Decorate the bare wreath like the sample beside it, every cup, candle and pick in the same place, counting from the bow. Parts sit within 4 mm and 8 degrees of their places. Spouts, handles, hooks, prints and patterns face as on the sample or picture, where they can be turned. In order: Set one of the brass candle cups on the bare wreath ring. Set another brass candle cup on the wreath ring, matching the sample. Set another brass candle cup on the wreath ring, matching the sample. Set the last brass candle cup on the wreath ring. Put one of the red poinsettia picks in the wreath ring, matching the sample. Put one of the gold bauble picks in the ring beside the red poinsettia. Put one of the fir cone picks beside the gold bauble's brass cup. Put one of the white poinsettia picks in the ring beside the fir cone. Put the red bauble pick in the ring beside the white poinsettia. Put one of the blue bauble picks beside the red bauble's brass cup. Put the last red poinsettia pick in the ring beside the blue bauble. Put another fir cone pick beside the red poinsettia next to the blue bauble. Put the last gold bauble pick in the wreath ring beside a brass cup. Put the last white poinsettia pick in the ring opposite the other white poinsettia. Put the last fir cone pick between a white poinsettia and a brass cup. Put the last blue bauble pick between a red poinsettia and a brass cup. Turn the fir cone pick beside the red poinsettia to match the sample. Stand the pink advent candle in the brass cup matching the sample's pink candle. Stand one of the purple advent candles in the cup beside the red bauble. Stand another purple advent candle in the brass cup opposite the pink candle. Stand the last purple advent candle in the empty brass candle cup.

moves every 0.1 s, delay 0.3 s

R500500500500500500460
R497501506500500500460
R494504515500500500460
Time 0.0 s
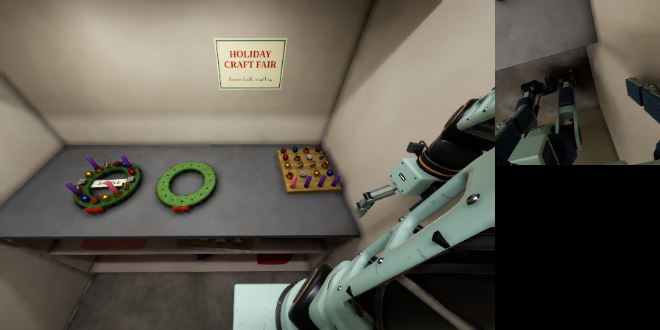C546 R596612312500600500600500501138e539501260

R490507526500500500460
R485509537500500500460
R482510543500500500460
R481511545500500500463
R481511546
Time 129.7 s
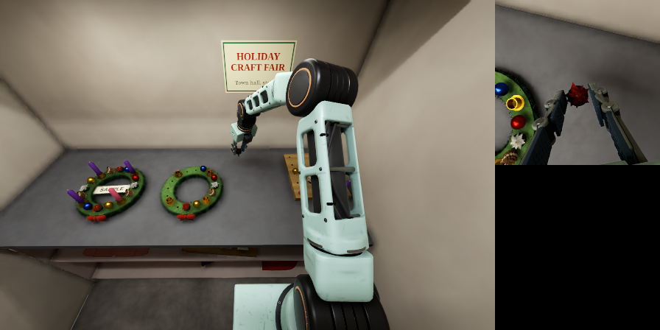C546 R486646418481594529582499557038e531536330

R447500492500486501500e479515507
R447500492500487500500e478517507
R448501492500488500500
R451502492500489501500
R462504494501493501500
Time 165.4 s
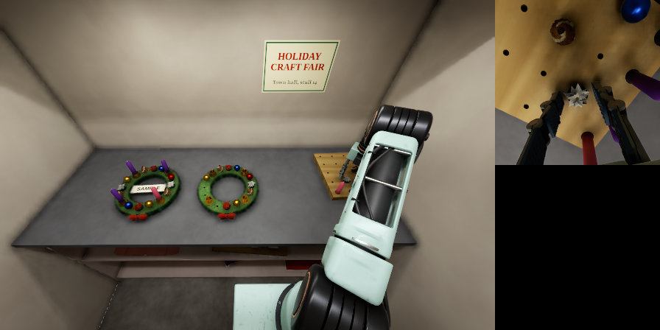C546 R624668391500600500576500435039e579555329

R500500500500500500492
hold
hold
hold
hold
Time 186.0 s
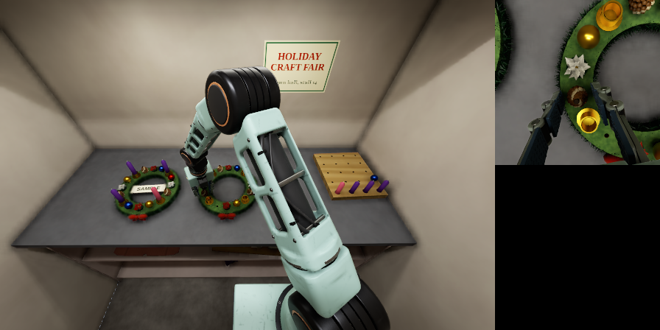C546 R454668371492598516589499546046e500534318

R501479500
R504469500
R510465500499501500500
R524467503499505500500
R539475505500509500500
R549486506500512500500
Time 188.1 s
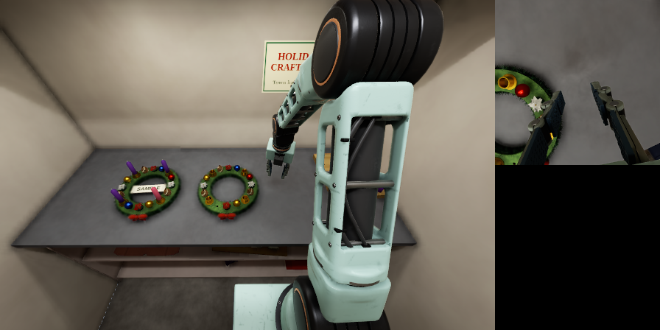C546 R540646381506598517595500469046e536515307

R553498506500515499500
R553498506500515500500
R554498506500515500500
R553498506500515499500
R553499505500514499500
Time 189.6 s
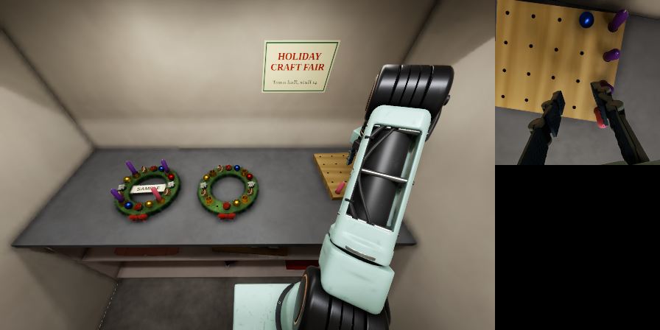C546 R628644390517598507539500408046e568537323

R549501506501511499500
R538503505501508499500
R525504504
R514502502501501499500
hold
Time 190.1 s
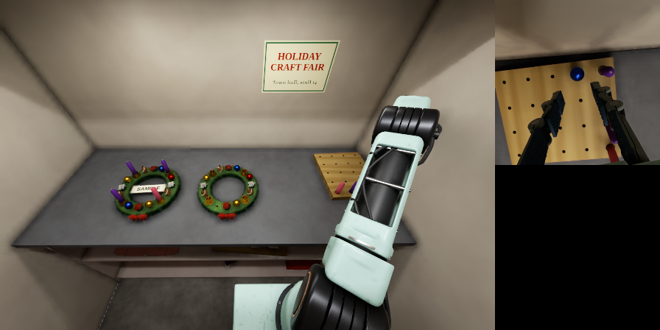C546 R654645393517599502517499401046e583558328

hold
hold
R500509500
R500519500
R500531500
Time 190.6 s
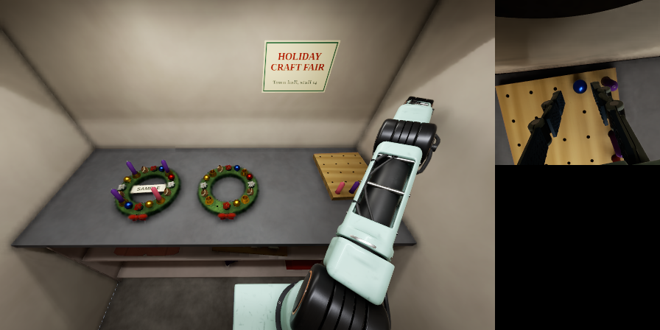C546 R657645393518598503516500401046e586562328

R500536500
R500534500
R500527500
R500520500
R500515500
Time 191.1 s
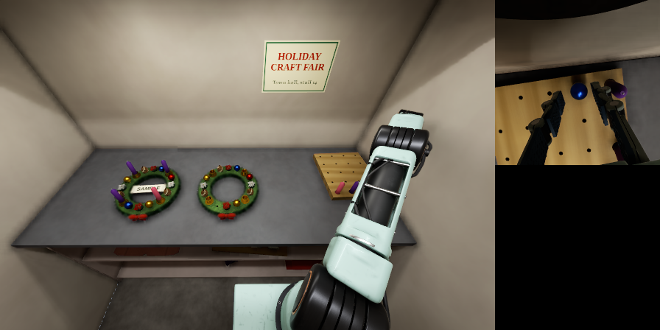C546 R657661393518598503516500401046e587569330

R500508500
hold
hold
hold
R500500500500500500477
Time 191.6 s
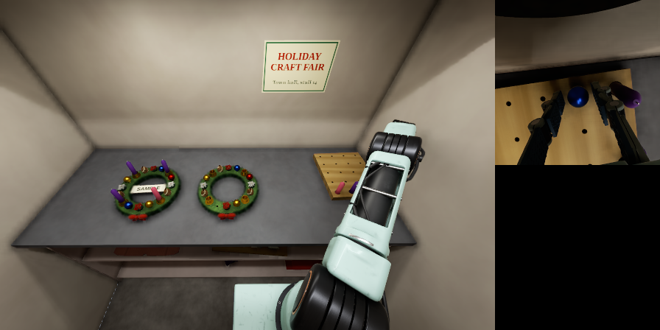C546 R657668393518598503516500401046e587572330

hold
hold
hold
hold
hold
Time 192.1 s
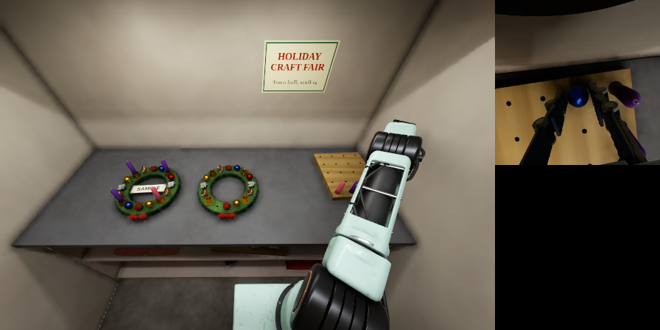C546 R657668393518598503516500401031e587572330

R500500500500500500493
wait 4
R500490500
R500478500
R499465500
R496458500
R489453498
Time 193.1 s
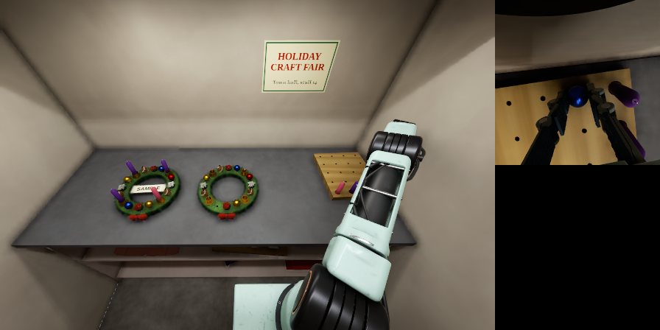C546 R657665393518598503516500401030e587569330

R480454496
R467462493499501500500
R454476491
R448489490
R447497490499501501500
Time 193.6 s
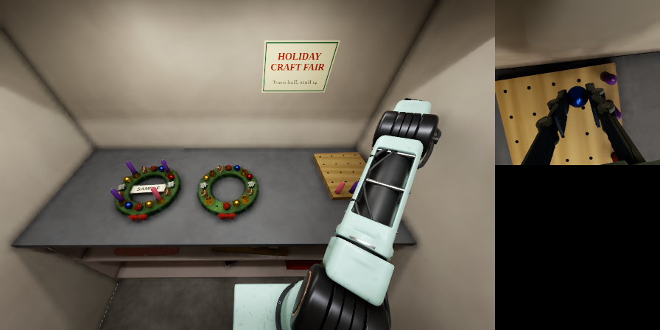C546 R651642392518598504516501401030e578549326

R447500489
R446501489
R446500490500501500500
R446500490
R446500489
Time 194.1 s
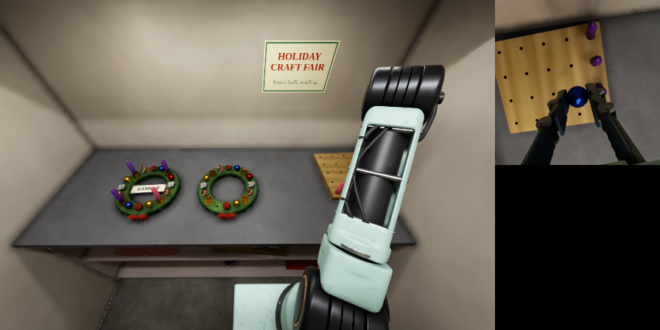C546 R622637386518598503515500401030e559530321

R446501489499501501500
R445502490
R446503490
R446504489
R447504489500501500500
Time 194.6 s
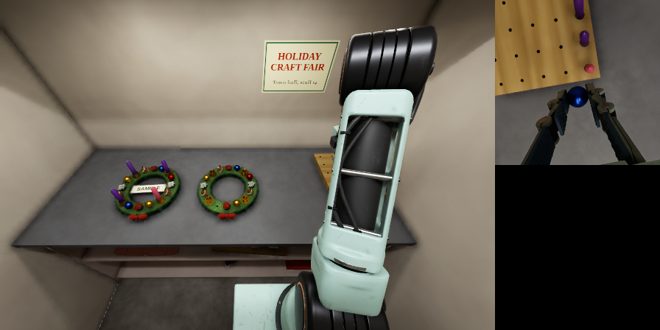C546 R592638380518598503513500401030e542520314

R446504489
R445504490499501501500
R446504490
R446504489
R445504489
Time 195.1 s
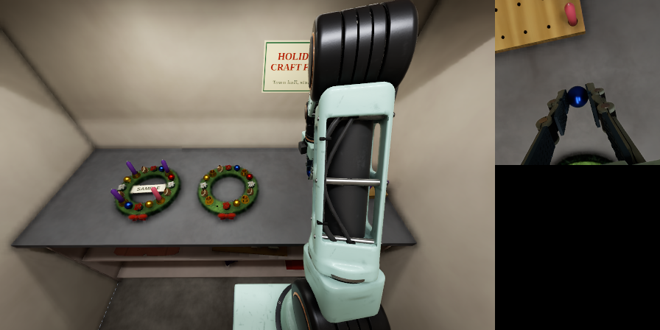C546 R563640375519598503512500401030e529515307

R445504490500501500500
R446504489
R446504489
R445504489e483502495
R445505490500501501500
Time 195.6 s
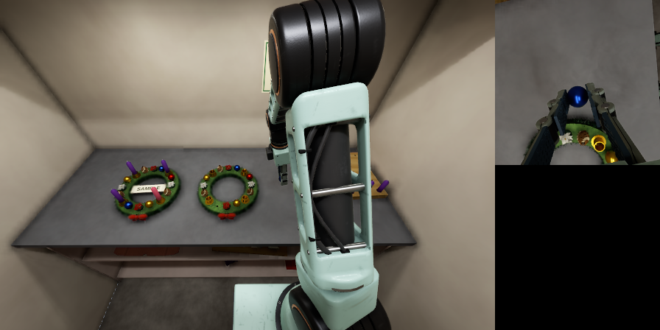C546 R533642369519598502511500401030e516514302

R447505490
R446504489
R445504489
R445504489
R447505490500501501500
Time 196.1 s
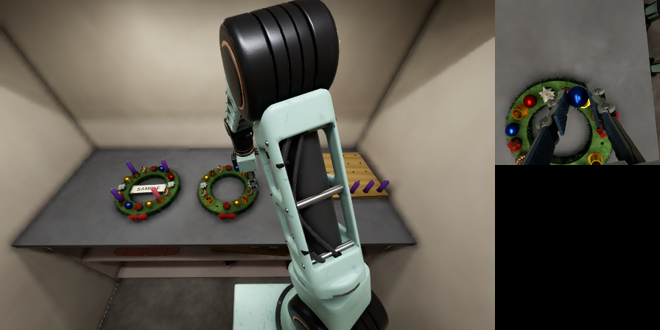C546 R503644363518598502510500400030e505517299

R451504490
R461504492
R472503494
R486501497
R496500499
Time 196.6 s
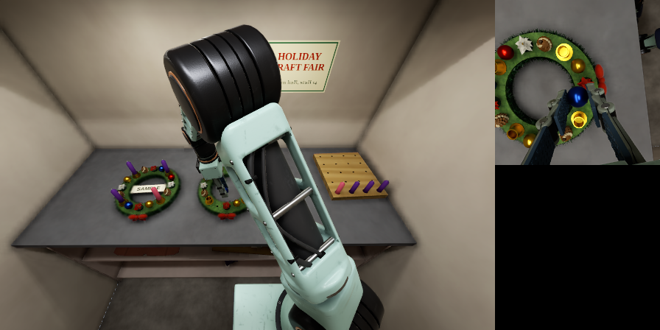C546 R475647357518598502509500400030e493522297

hold
hold
R500500500
hold
R500505500
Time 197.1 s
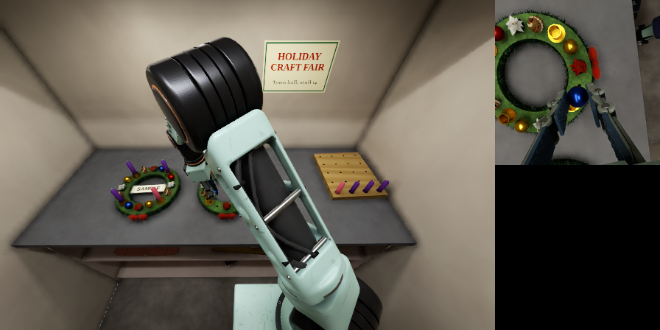C546 R470647356518598502509500400030e492522297

R500515500
R500524501
R500529501
R500526500500500500500
R500520500
R500514500
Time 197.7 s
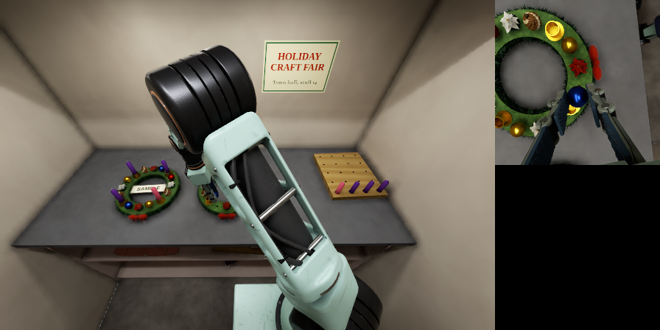C546 R470655357518598502509500400030e488527300

R500512500
R500509500
hold
R500502500
hold
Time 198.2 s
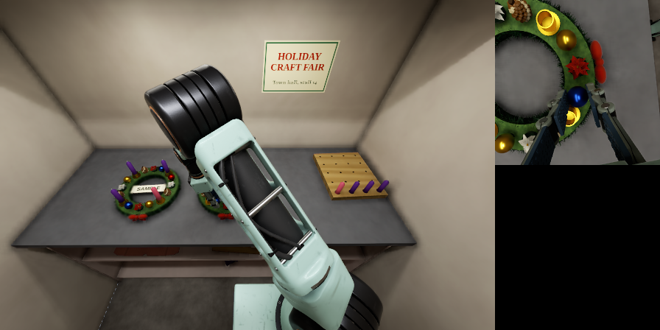C546 R470664357518598502509500400030e485531303

hold
R500505500
R500510500
R500512500
R500511500
R500508500
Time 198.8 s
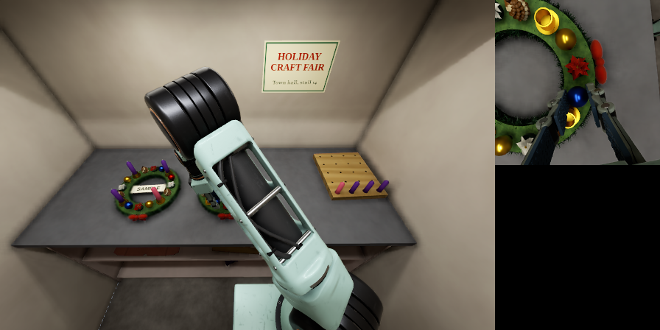C546 R470665357518598502509500400030e485532304

R500507500
R500506500
R500504500
hold
hold
R500502500500500500511
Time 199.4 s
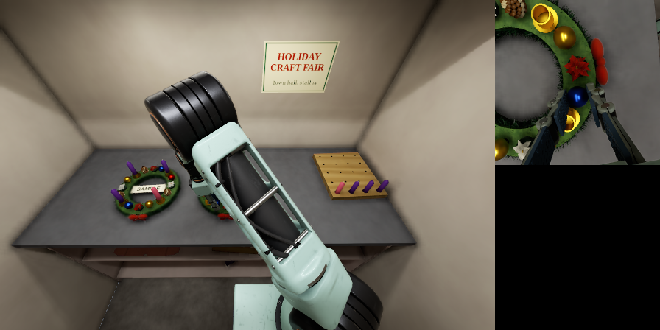C546 R470667357518598502509500400030e484533304

R500501500
hold
hold
hold
hold
R500491500500500500505
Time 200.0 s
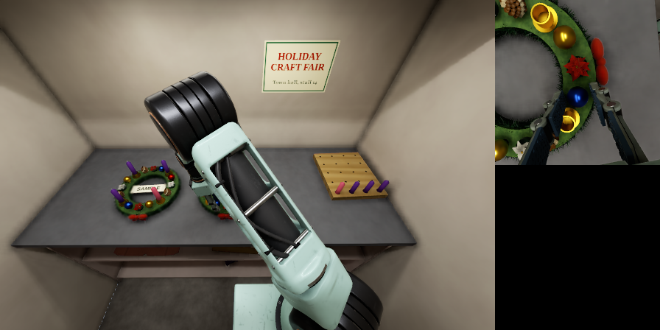C546 R470667357518598502509500400041e484533304

R500481500
R500472502
R500468506499499500500
R499470516498494501500
R500478526498488502500
R500487533498485502500
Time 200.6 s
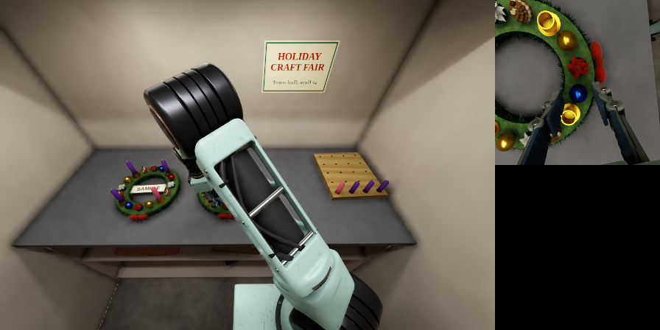C546 R470658357518598502509500400046e488527301

R499494536497483502500
R499499537497483503500
R499502537498484504500
R499503536499484504500
R499503536499483504500
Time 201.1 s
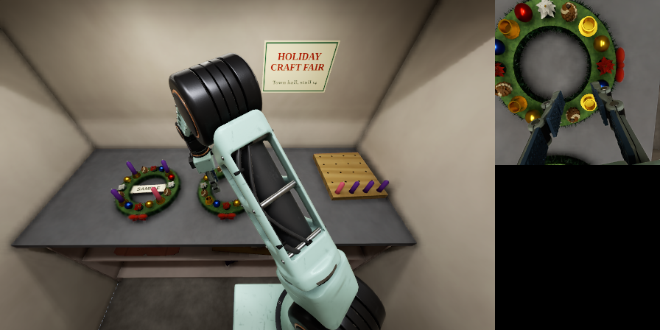C546 R469649373514599501534496406046e494531310

R499503536499483504500
R499502536499484504500
R499502536499484505500
R499503535499485505500
R500502529499488504500
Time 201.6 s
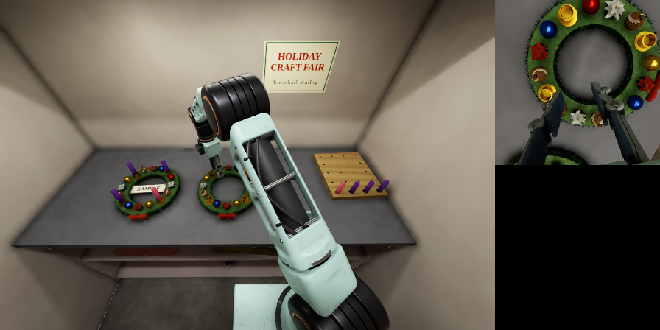C546 R469651393507600501561496421046e499542324

R499501522500492502500
R499501512501496501500
hold
hold
hold
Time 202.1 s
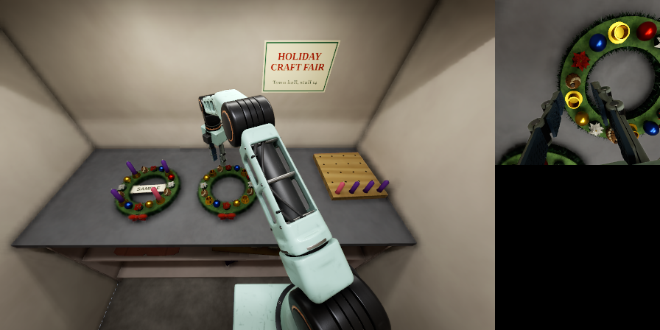C546 R468652408501600499577499437046e502554333

R500510500
R499521501500499500500
R499529501
R500528500500499500500
R500524500
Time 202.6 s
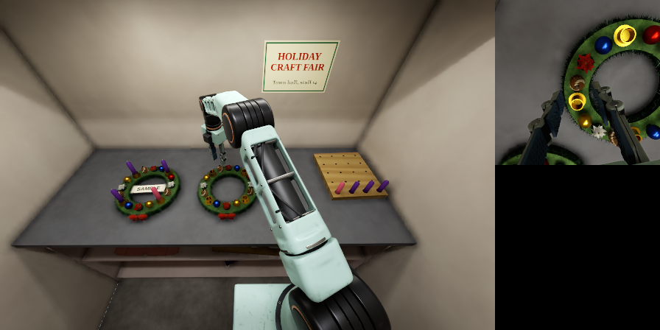C546 R468655409500600500578500437046e502556334

R500517500
R500508501
hold
R500500500
hold
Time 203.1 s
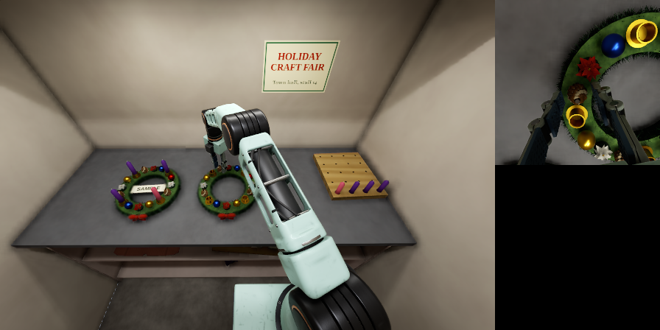C546 R468667409500600500578499438046e501562336

R500500500500500500475
hold
hold
hold
hold
hold
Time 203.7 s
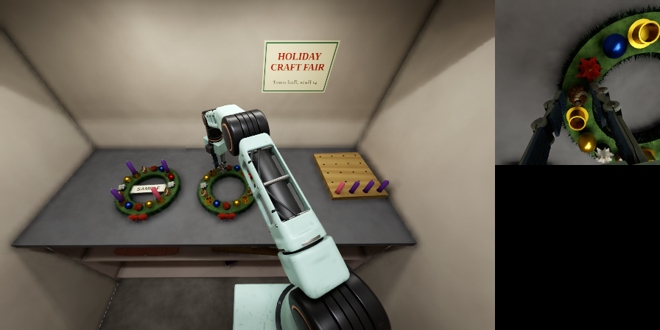C546 R468667409500600500578500438029e501562336

R500500499500500500492
hold
hold
R500500500500506500500
R500500500500513500500
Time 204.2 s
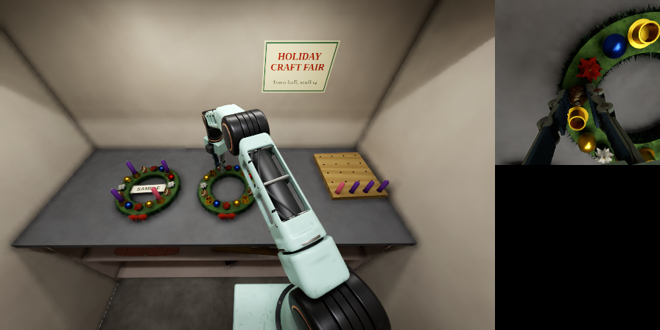C546 R468667409500600500578500438028e501561336

R500500500500515500500
R500500500500515500500
R500500500500515500500
R500500500500516500500
R500500500500516500500
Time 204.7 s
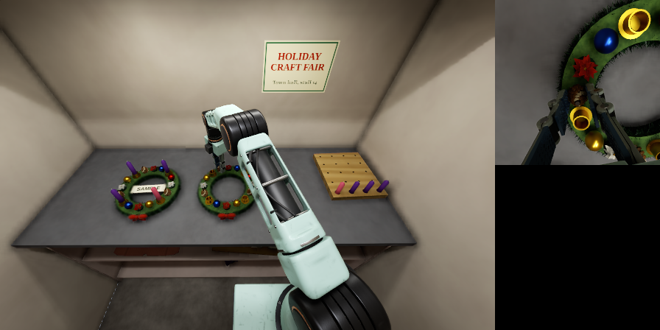C546 R468667409500600500564500423028e500562335

R500500500500515500500
R500500500500515500500
R499500500500515500500
R499500500500515500500
R500500500500515500500
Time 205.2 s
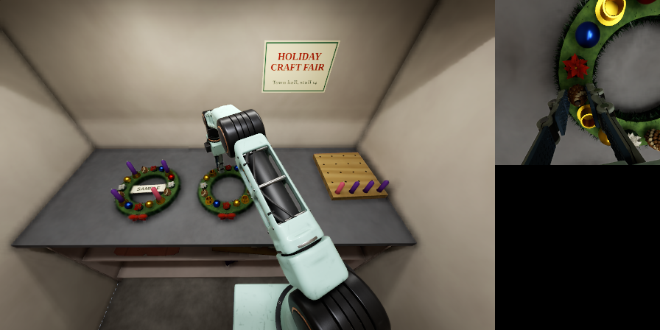C546 R468667409500600500539500408028e498562334

R500500500500516500500
R499500500500516500500
R499500500500515500500
R499500500500515500500
R500500500500515501500
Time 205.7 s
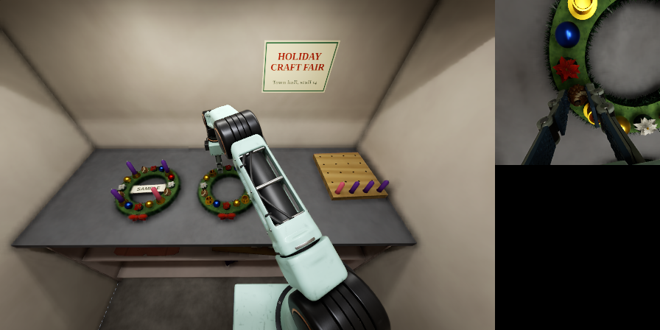C546 R468667409501600500510500401028e496562334

R500500500500515501500
R499500500500515500500
R499501500500514499500
R499503500500509500500
R500505500
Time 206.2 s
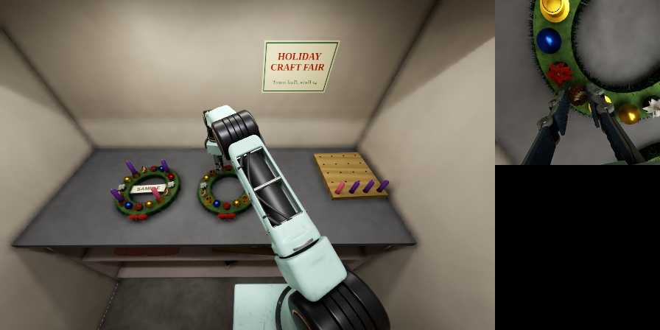C546 R468667409500600499481500402028e495562333

hold
R499504500
R499503500
hold
hold
R499502500500499500511
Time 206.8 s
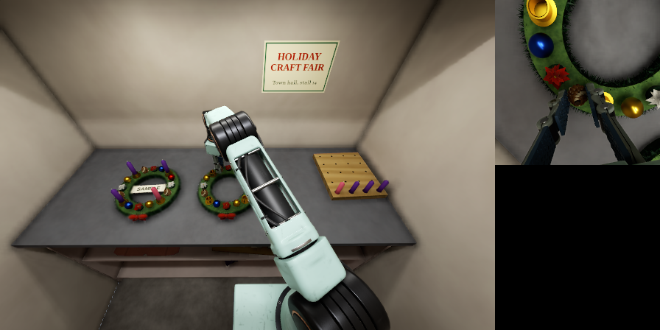C546 R468667409500600500473500404028e494563333

R499501500
R500500500
hold
hold
hold
hold
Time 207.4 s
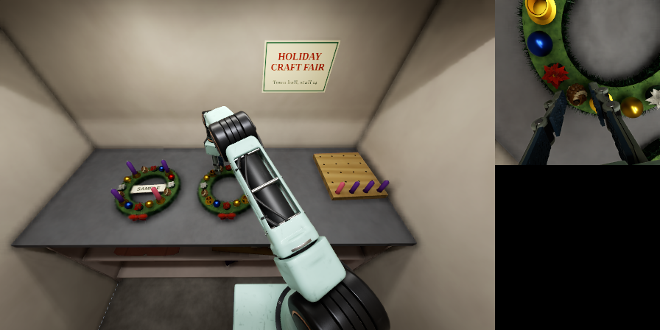C546 R468667409500600500474500403040e495562333

hold
R500490500
R501479500
R503469499
R509465498
R524468495500498500500e517469493
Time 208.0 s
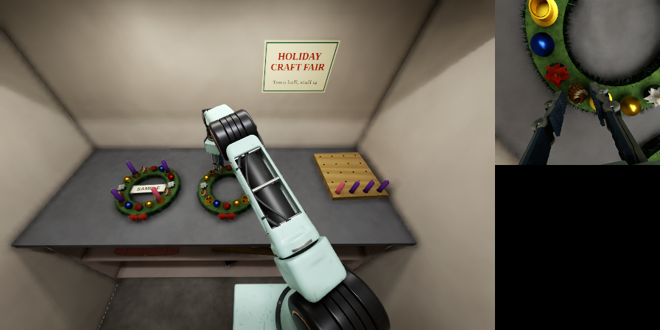C546 R468663409500600500474500403040e495560332

R539475491500496500500
R547485489499495500500
R550493489499495500500
R552498488500495500500
R551498488500495500500
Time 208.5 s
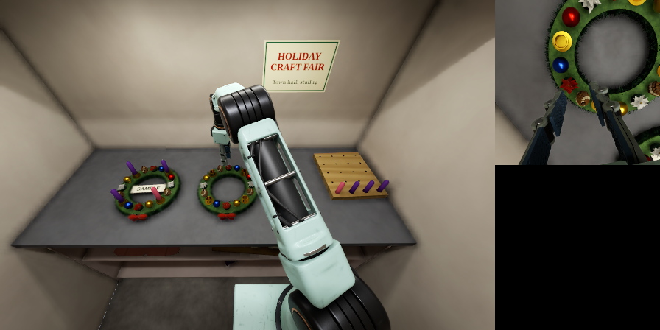C546 R483648405500600500479500402040e504543328

R552498488499494499500
R551499488499494499500
R551499488500495500500
R551498488500495500500
R552498488500494499500
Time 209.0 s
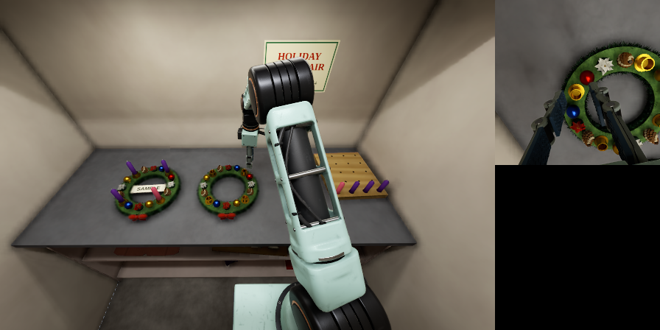C546 R512647398500600500490500401040e518532324

R552498488499494499500
R551498488499495500500
R551498489500495500500
R551499488500495499500
R552498488500494499500
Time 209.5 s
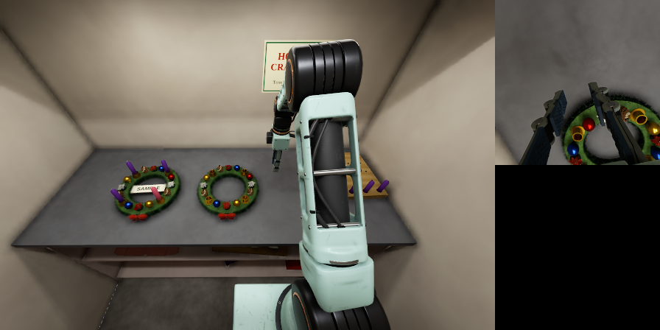C546 R540646392500600500500500400040e532526320

R551498488500494500500
R552499488500495500500
R552499488500495499500
R552499488500494499500
R552498488500494500500
